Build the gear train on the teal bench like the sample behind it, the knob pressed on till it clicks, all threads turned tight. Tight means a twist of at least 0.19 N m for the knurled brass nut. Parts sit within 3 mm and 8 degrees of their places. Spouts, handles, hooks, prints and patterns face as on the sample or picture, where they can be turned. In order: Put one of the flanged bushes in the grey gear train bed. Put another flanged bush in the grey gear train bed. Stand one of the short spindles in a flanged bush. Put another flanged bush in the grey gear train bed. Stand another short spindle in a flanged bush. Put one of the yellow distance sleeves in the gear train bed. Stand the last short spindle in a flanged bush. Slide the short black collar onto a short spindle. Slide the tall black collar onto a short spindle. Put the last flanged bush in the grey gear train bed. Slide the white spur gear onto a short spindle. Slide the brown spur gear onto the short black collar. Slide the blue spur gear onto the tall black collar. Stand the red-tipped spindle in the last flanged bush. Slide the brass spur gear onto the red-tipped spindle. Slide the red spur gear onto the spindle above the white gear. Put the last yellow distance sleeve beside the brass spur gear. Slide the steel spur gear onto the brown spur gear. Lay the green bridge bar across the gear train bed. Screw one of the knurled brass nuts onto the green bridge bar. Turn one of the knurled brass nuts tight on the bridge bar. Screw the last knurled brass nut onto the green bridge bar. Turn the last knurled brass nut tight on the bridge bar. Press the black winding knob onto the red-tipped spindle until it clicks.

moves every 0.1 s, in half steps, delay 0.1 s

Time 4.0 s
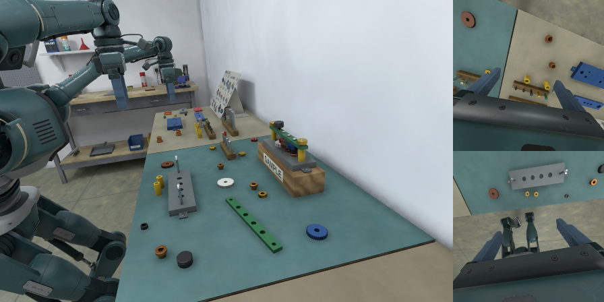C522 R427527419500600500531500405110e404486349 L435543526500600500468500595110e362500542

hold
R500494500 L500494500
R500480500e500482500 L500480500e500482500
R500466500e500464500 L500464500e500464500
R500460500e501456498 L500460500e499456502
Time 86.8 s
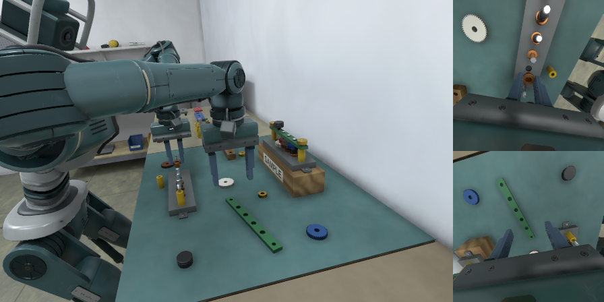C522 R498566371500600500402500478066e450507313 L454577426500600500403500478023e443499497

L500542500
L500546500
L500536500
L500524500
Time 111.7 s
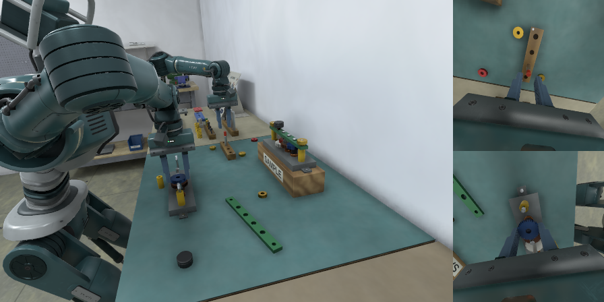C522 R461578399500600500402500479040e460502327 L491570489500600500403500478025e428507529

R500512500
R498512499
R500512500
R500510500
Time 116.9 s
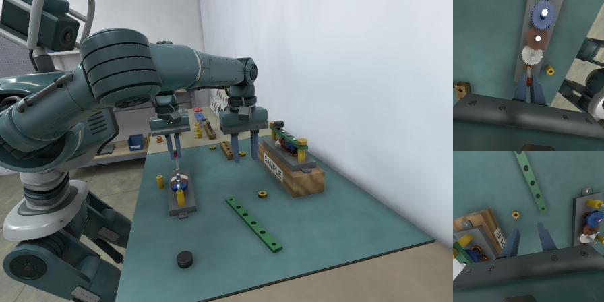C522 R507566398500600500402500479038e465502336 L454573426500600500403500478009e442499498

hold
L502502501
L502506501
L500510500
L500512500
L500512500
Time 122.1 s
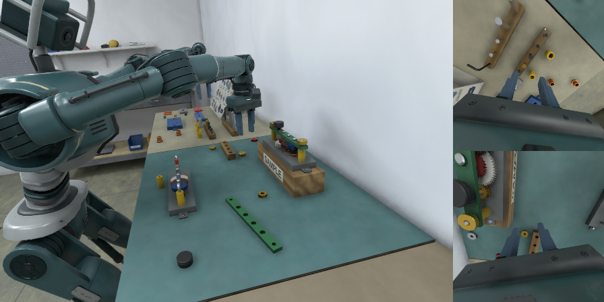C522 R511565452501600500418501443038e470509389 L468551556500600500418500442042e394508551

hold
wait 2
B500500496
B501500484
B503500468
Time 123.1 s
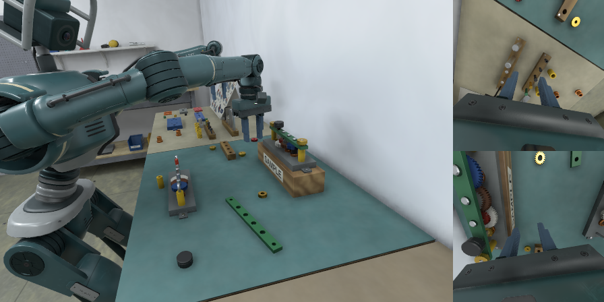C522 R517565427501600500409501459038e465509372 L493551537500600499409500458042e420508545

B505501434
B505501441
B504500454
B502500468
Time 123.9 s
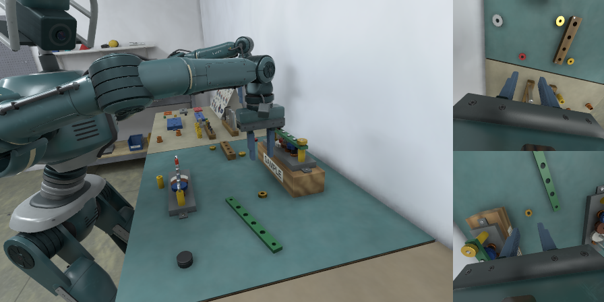C522 R517565399501600500402501478038e456509355 L516551511500600500403500477042e446508534

hold
hold
hold
R500516500 L504520501
R500534500 L507542501
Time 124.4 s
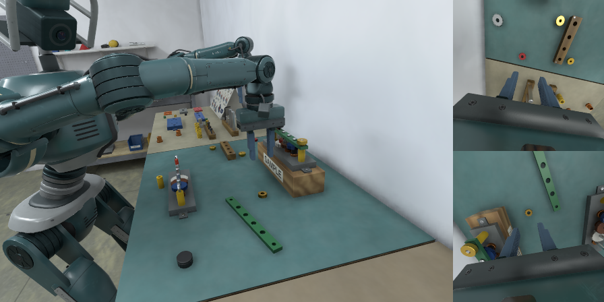C522 R517566399501600500402501478038e456510355 L516553511500600500403500477042e446509534

R500556497 L510568503
R500570497 L515584504
R500574497 L516592503
R501566498 L516592503
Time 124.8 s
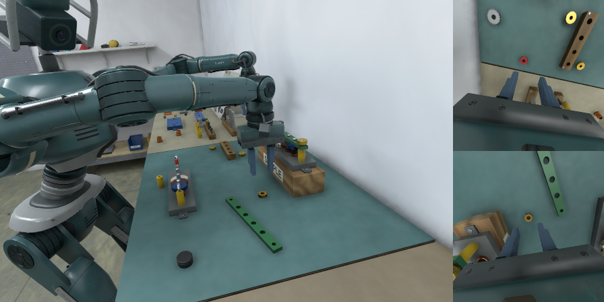C522 R517580398501600499402500478038e457516354 L519569512500600500403500477042e448514534

R500550497 L515588504
R498534499 L513582503
R500518500 L509564502e511516493
L506542502e508506493
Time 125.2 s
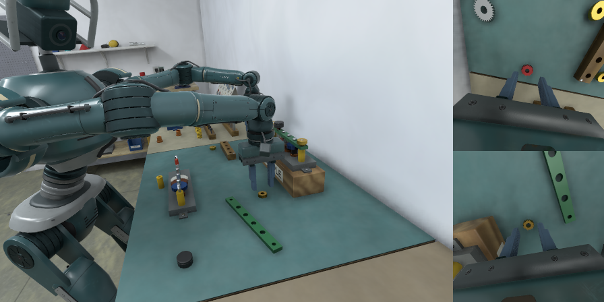C522 R517588398501600499402501478038e457520354 L522586512500600500403500477042e451520533

L503520500
L501506498
hold
hold
hold
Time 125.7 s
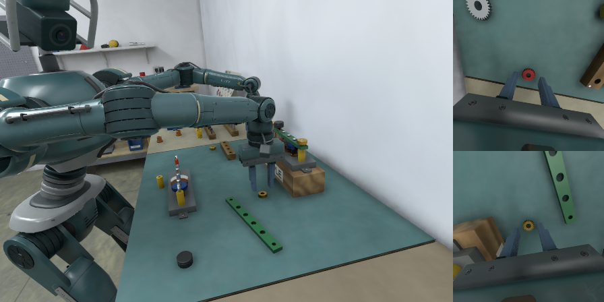C522 R517588398501600499402501478038e457521354 L522589512500600500403500477042e452520532

hold
L499500502
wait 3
R500512500
R500524500
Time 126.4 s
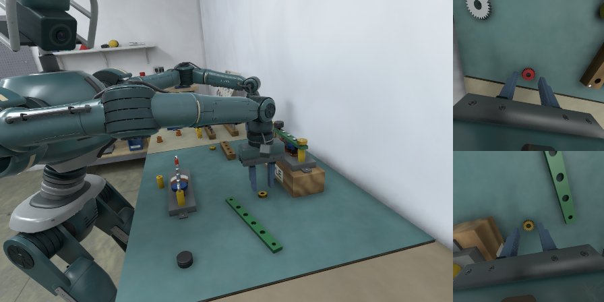C522 R517589398501600499402501478038e458521354 L522589512500600500403500477042e451520532

R500526500
R500520500
R500514500
R500508500
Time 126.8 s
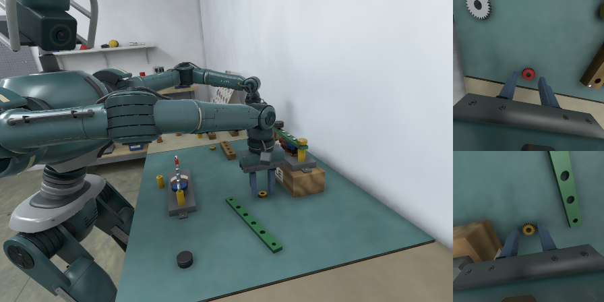C522 R517594398501600499402501478038e458523355 L522589512500600500403500477042e451520532

R500504500
hold
R499502502500502500463
hold
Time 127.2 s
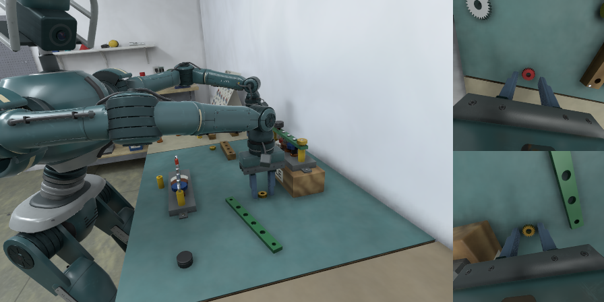C522 R517594398501600499402501479035e458524355 L522589512500600500403500477042e451520532

R500500500500500500500
hold
hold
hold
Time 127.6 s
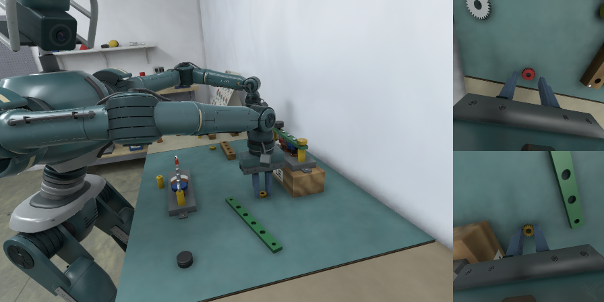C522 R517594398501600499402501479021e458524355 L522589512500600500403500477042e451520532

R493490502
R482472506
R462458515
R437454526
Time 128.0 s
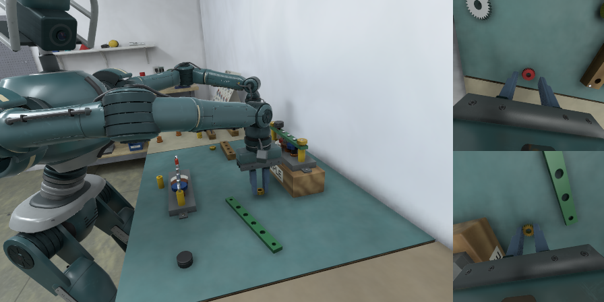C522 R513589400501600499402501479021e457519352 L522589512500600500403500477042e451520532

R417456536e489448473
R407458538e488448480
R404462538
R406466540
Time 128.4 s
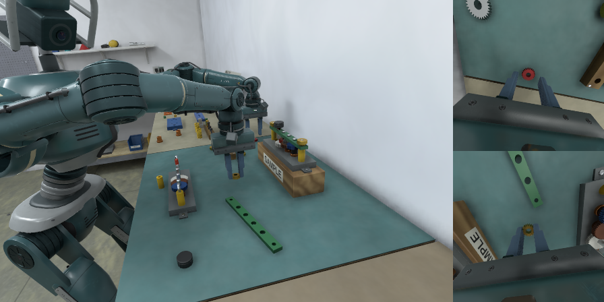C522 R495581408501600499402501479021e454509347 L522589512500600500403500477042e451520532

R406466540
R406468540
R405468541
R405470541
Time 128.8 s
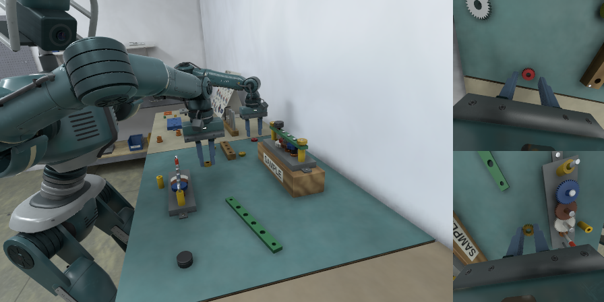C522 R475574417501600500402501479021e452502347 L522589512500600500403500477042e451520532

R407474538e491464524
R415480534e491468526
R433490528e495480525 L499500502
R459506518e499494517
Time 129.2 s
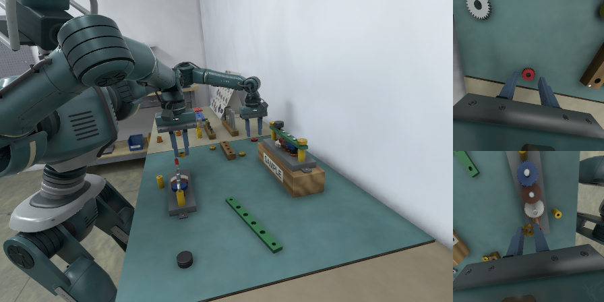C522 R457570425501600499402501479021e451495353 L522589513500600500403500477042e451520532

R480510509
R493508502
hold
hold
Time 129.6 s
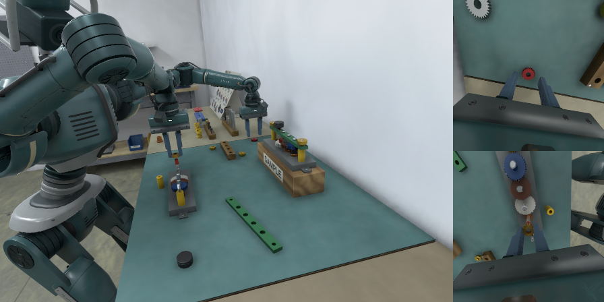C522 R455571426501600500402501479021e451495354 L522589513500600500403500477042e451520532

hold
R500502500
R500506500
R502510501
R502510501
R500510500
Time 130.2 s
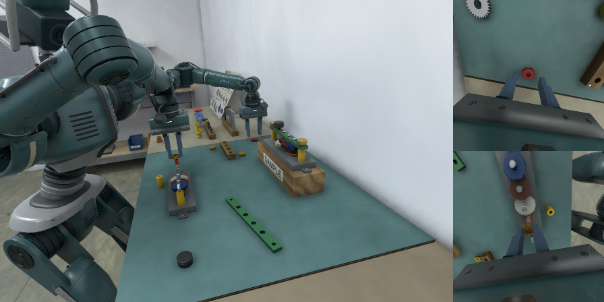C522 R455573426501600500402501479021e451496354 L522589513500600500403500477042e451520532

R498512499
R500512500
R500512500
R500512500
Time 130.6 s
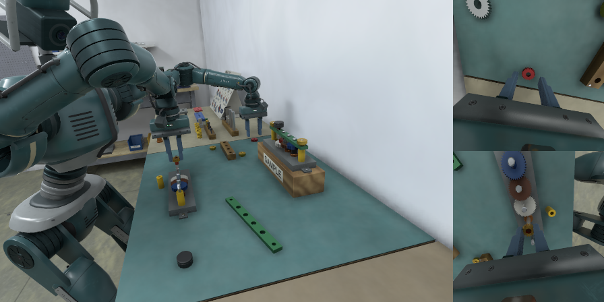C522 R455575426501600500402501479021e452497355 L522589513500600500403500477042e451520532

R499512502
R499510502
R500510500
R500512500
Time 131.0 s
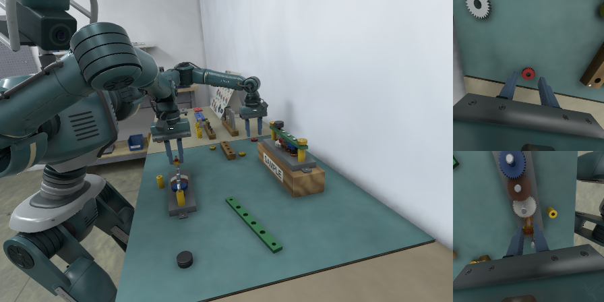C522 R455577426501600500402501479021e452499355 L522589513500600500403500477042e451520532

R500512500
R500512500
R500512500
R500512500
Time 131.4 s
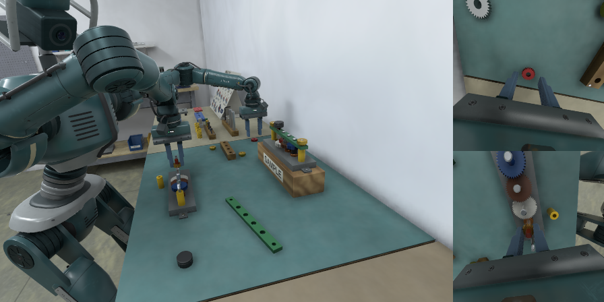C522 R455580426501600500402501479021e453500356 L522589513500600500403500477042e451520532

R500510500
R500510500
R500512500
R500512500
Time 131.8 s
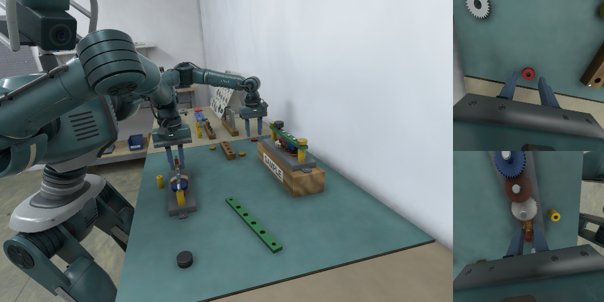C522 R455582426501600500402501479021e453501356 L522589513500600500403500477042e451520532

R500512500
R500512500
R499510502
R499510502
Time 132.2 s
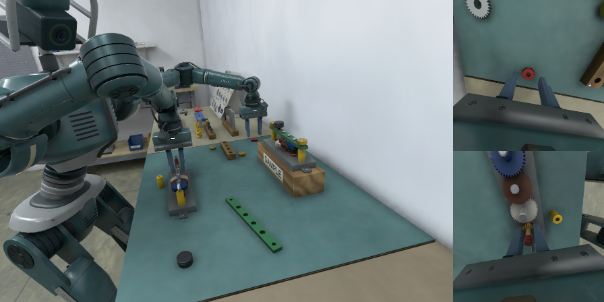C522 R455585426501600500402501479021e454502357 L522589513500600500403500477042e451520532

R499512502
R499512502
R499512502
hold
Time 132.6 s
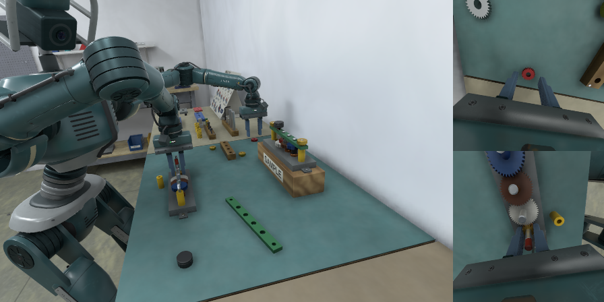C522 R455587426501600499402501479021e454504357 L522589513500600500403500477042e451520532

hold
R499500502
hold
R499500502502500501510
L502510501
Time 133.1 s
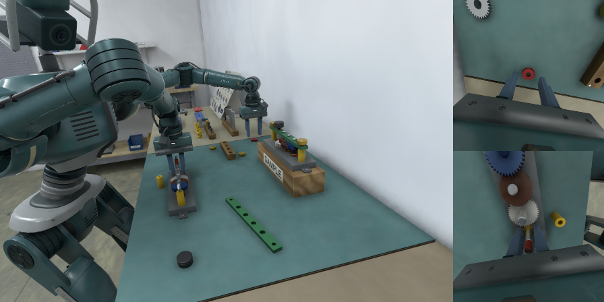C522 R455588426501600499402501479021e454504357 L522589513500600500403500477042e451520532

L502522501
L500526500
L500520500
L500514500
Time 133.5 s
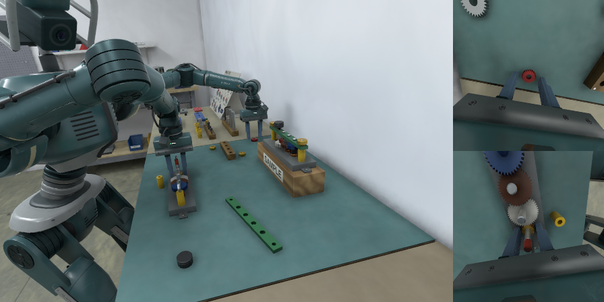C522 R455588426501600500402501479031e454504357 L522593513500600500403500477042e452521532

L500508500
L500504500
hold
L500502500500500500460
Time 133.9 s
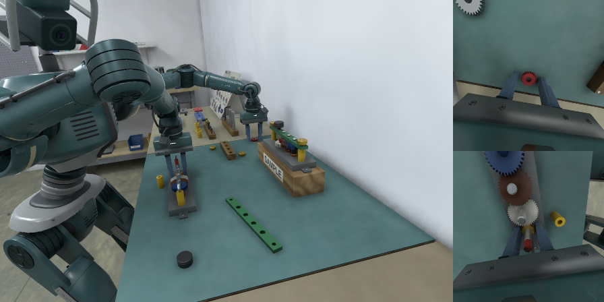C522 R455588426501600500402501479031e454504357 L522595513500600500403500477042e452522532

L500500500500500500460
L500500500500500500460
hold
hold
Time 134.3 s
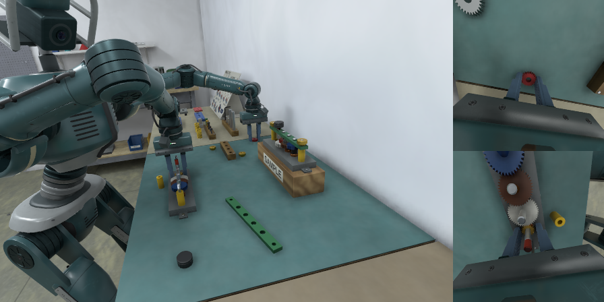C522 R455588426501600500402501479031e454504357 L522595513500600500403500477026e452522532

hold
L500498500
R500484500 L500482500
R500462500 L497458497
R501444498 L492432488
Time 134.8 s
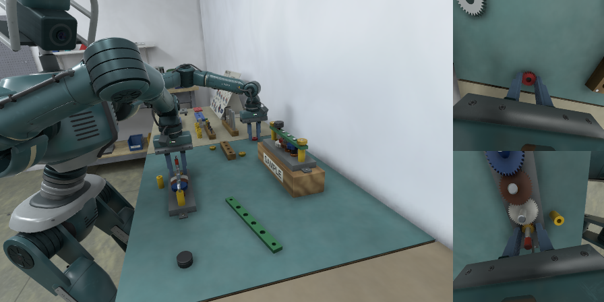C522 R455584426501600500402501479031e454502356 L522591513500600500403500477026e451521532

R501438498 L483414473
R509440492 L471414456
R518448481498500499503 L458428440
R537460458 L451450427
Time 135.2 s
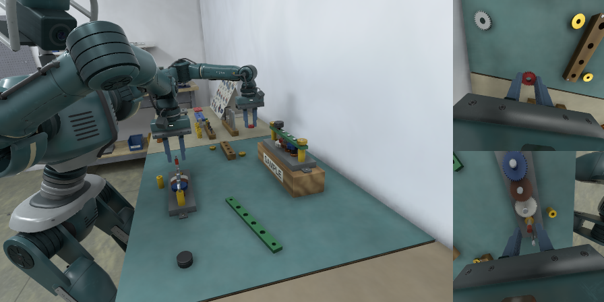C522 R457572424501600500402501479034e451497352 L516574504501600500403500477026e448515535

R556470435e485492436 L444466416e490480502
R570478417e482500426 L441480411
R572484414e483506429 L440490412
R572488414e484512438 L440498412
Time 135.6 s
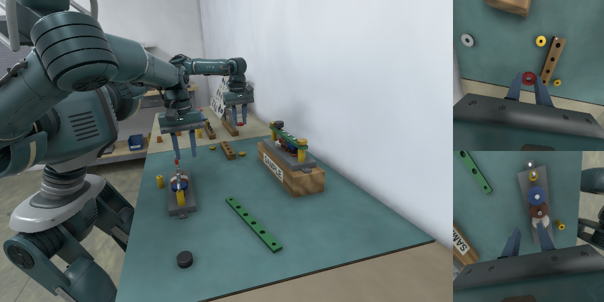C522 R470567408501600500402501479034e448497338 L504569486500600500403500477026e447512535

R571490416e483512445 L443500412
R571494416e484514451 L443500412
R571494416 L441500411
R572496417 L441500411
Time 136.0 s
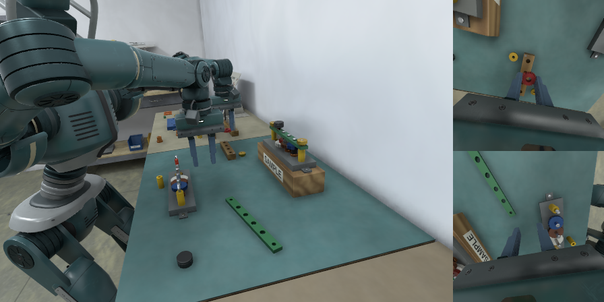C522 R484565389501600500402501479034e444500327 L491568467500600500403500477026e451509530

R569500422 L440500412
R553506438 L440500412
R535510457 L443500412e538474443
R519508477 L443500412e539472436
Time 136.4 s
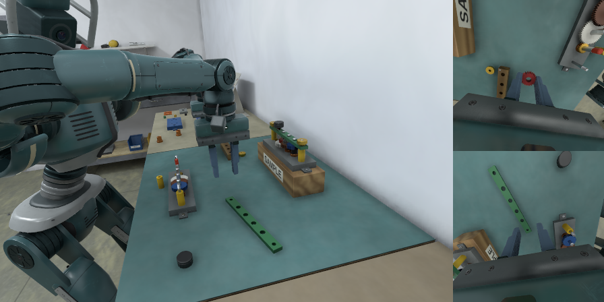C522 R496565375500600500402500479034e443504322 L478568448500600500403500477026e458505520

L441500414e538474428
R502500501500500500500 L440504412
L440506412
R500500500 L444510416
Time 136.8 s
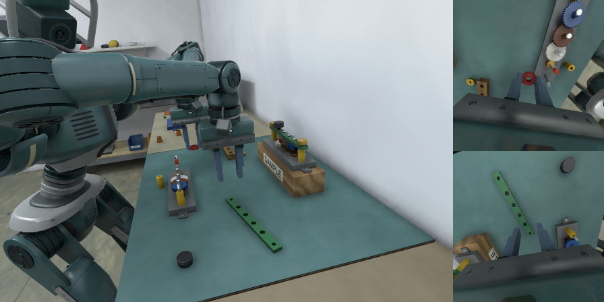C522 R497566374500600500402500479034e443504322 L465569430500600500403500477026e466500503

L451516424
L466522447
L480526471
L492520488
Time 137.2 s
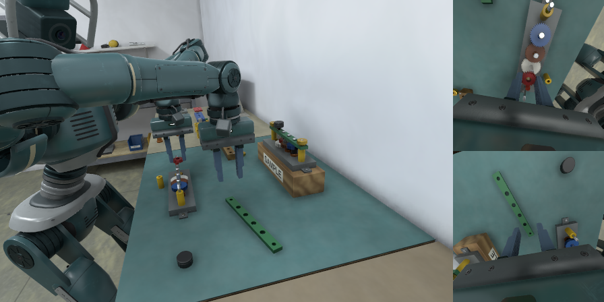C522 R497566374501600500402500479034e443504322 L457573418500600500403500477026e471500489

hold
L500502500
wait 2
L499504502e497494497
L499508502
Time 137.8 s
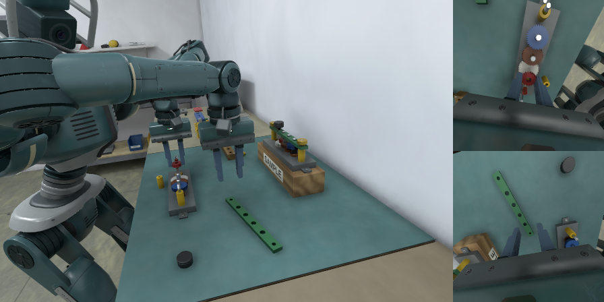C522 R497566374501600500402500479034e443504322 L456575417500600499403500477026e471500488

L500510500501502498500
L500512500
L500512500500500500500
L500512500
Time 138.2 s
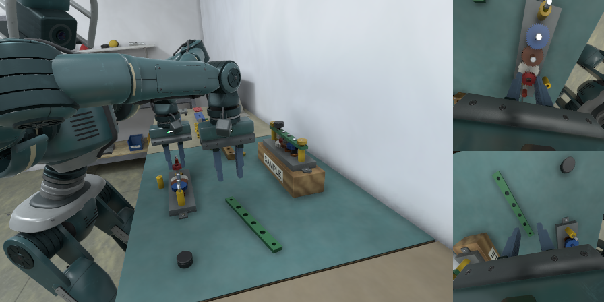C522 R497566374501600500402500479034e443504322 L456577417500600500402500478026e471501488

L500512500
L500512500
L500510500
L500510500
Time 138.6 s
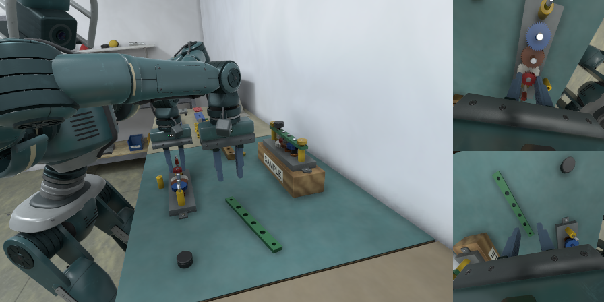C522 R497566374501600500402500479034e443504322 L456580417500600500403500478026e472502487

L500512500
L500512500
L500512500
L500512500
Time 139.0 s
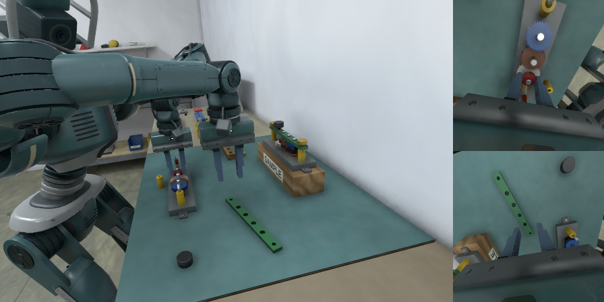C522 R497566374501600500402500479034e443504322 L456582417500600500403500478026e472504487

L500512500
L500510500
L500510500
L500512500
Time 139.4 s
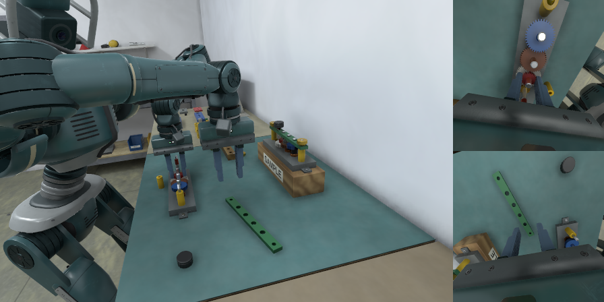C522 R497566374501600500402500479034e443504322 L456585417500600500403500478026e473505486

L500510500
hold
hold
L500502500500500500511
hold
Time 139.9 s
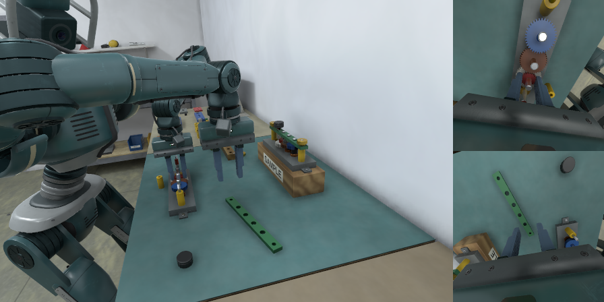C522 R497566374501600500402500479034e443504322 L456586417500600500403500478026e473505486

hold
hold
L500488500
L500470500
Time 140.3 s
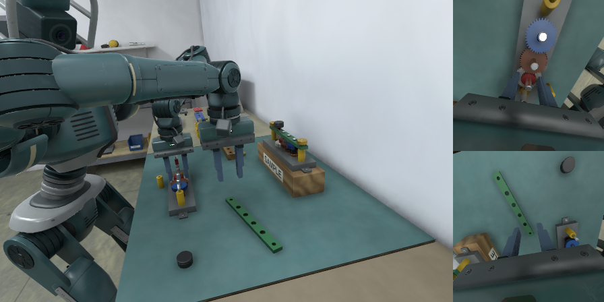C522 R497566374501600500402500479034e443504322 L456586417500600500403500478037e473505486

L503452503500502500500
L506442505500506500500
L518442519500514500511
L537448540500524500500
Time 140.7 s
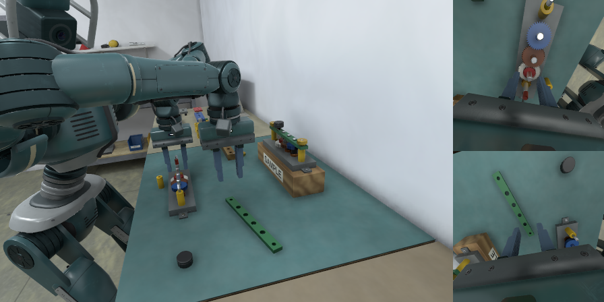C522 R497566374501600500402500479034e443504322 L457575418500600499402500481037e470501491

L556458558500532500500
L567472567500534500500e475506575
L571482571502534501500e474510569
L574488571502534501500
